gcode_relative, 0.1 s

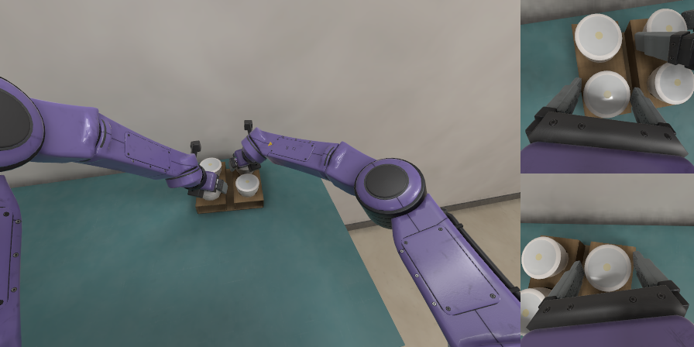R 704 62 74, 52 24 -82, 43 -90 0, 88. L 597 168 74, 49 -9 -87, -18 -98 0, 88. Base. Camera 130 1 640, 68 1 -73, 2 -100 0

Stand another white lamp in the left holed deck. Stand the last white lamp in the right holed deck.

T1 G91 G1 X-1.2 Y-0.5 Z1.9
T2 G91 G1 X-1.4 Y0.0 Z2.4
